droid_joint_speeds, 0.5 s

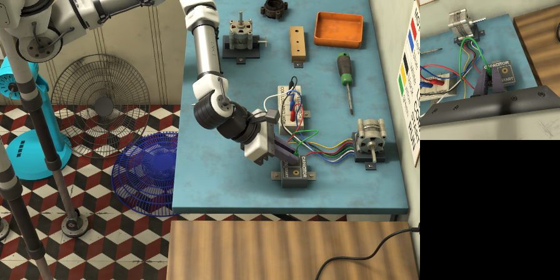R joints -21 104 103 109 131 74 83, 818 -249 54, 76 -2 -65, -3 -100 -1, 10. Torso joints 536. Camera 684 -1260 1238, -3 67 -74, 100 0 -4

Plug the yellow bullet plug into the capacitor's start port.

[0.00, 0.00, 0.00, 0.00, 0.00, 0.00, 0.00, 0.79, 0.000]
